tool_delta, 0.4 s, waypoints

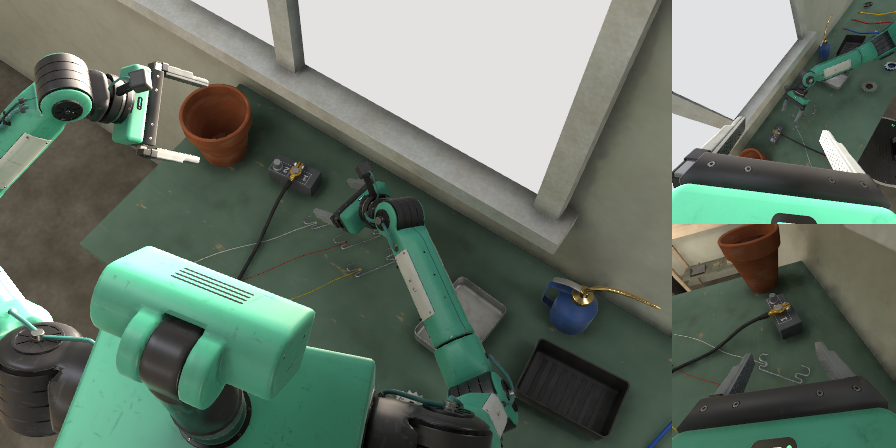R -47 1333 802, -58 59 56, 69 0 72, 90. L -254 925 702, 70 68 23, -12 42 -90, 110. Base. Camera 1409, -3 87 49, 100 4 0

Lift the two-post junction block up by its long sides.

R497509526497500501500 L500500500500500500500 B500500500
